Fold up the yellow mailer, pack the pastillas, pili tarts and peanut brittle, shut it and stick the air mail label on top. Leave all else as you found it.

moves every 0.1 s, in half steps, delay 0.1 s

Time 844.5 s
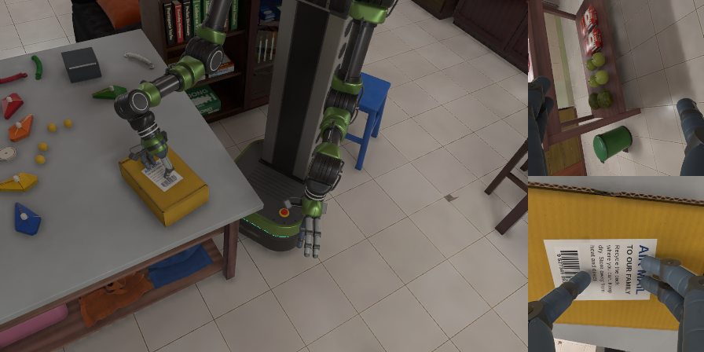C550 R440761465500600500420500561052t500464645i512534646m488533646e470712550 L552758399489561422495578562126t500575645i512426646m488426647e583723514

R500494502
R513490493t500502500
R523492485m500501500
R525500485
R518512490
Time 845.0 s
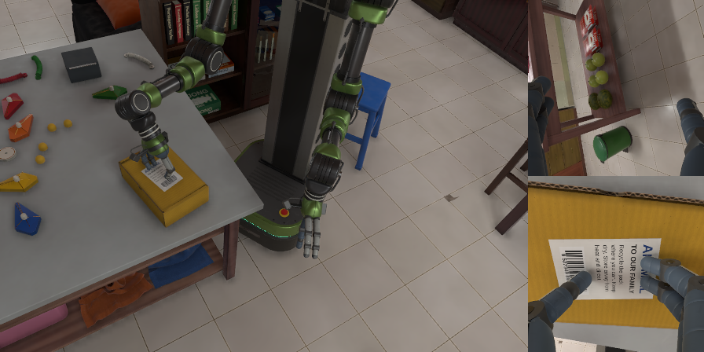C550 R441760464500600501420499561051t500466645i512534646m488533647e470712550 L551758399489561422495578562126t500575645i512426646m488426647e583723514

R509518496
R504516499t500499500
R502506502t500498501
R504494499t500497501
R514490491
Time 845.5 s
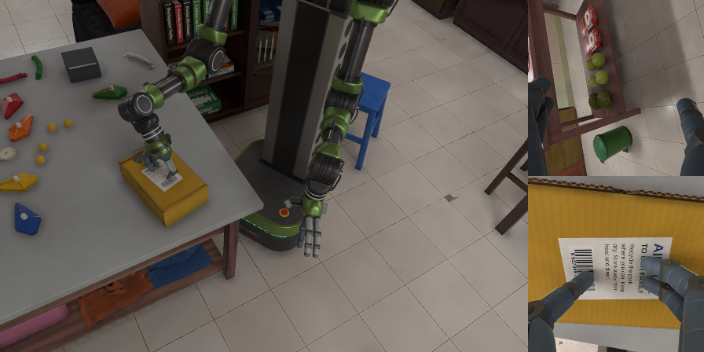C550 R443761463500600501420499561049t500468645i512534646m488534646e470712549 L552758399489561422495578562126t500575645i512426646m488426647e583723514

R525490485t500496501
R525500485t500497501
R516512490t500499500
R507518496t500501500
R502520500
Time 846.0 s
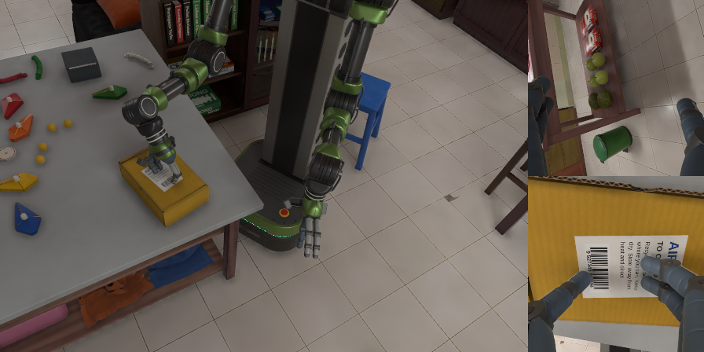C550 R446761460499600501420499561051t500465645i512534646m488534646e472711548 L552758399489561422495578562126t500575645i512426646m488426647e583723514

hold
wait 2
Rt500498501m500499501
Rm500498501
hold
R499512504
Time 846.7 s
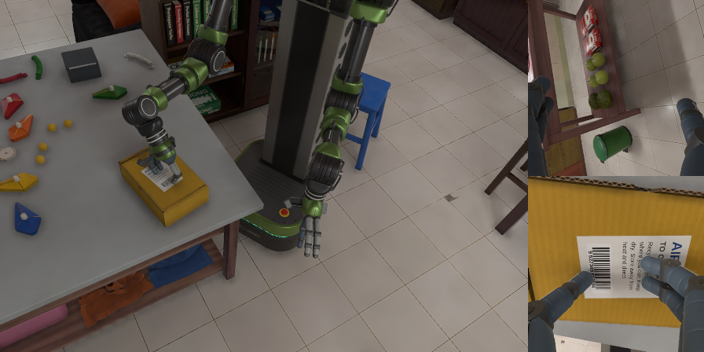C550 R446761460500600500420500560050t500467645i512534646m488534646e471711547 L552758399489561422495578562126t500575645i512426646m488426647e583723513

R501488506t500497501
R502458510t500492501i500504500m500503501
R509426525t500482500i500513500m500513500
R515396544i500514500m500514500
R524386565t500492499i500510500
R526388574t500499500
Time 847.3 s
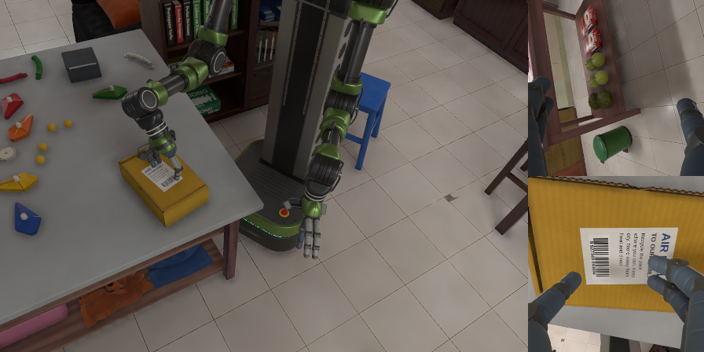C550 R447753462500600501420499561075t500452646i512544647m488543647e472712549 L551758398489561422495578562126t500575645i512426646m488426647e583723514

R520418559
R512452536
R506480517
hold
hold
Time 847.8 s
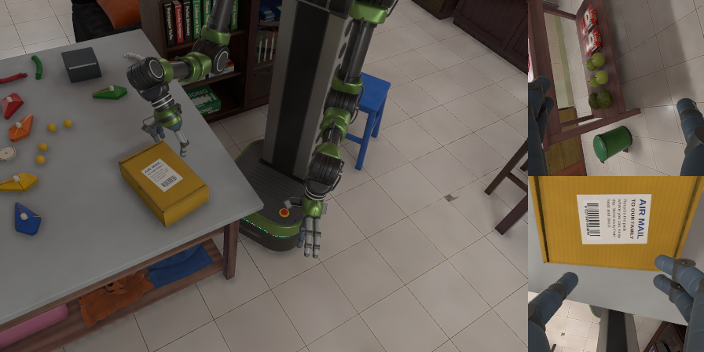C550 R450738472499600500420499561080t500451646i512548647m488548647e474715553 L552758399489561422495578562126t500575645i512426646m488426647e583723514

hold
hold
hold
hold
hold
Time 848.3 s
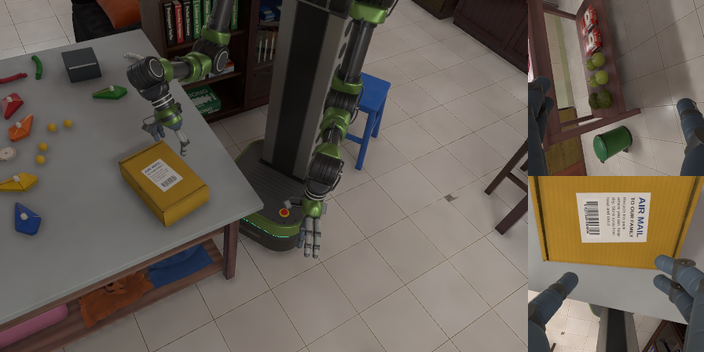C550 R450738472499600501420499561080t500451646i512548647m488548647e474715553 L552758399489561422495578562126t500575645i512426646m488426647e583723514

hold
hold
hold
hold
hold
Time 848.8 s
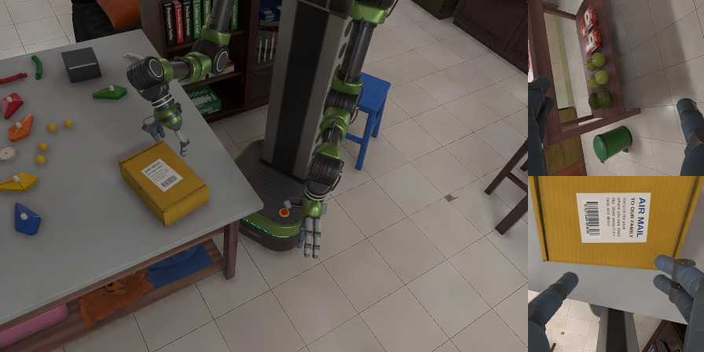C550 R450738472499600501420499561080t500451646i512548647m488548647e474715553 L552758399489561422495578562126t500575645i512426646m488426647e583723514

done
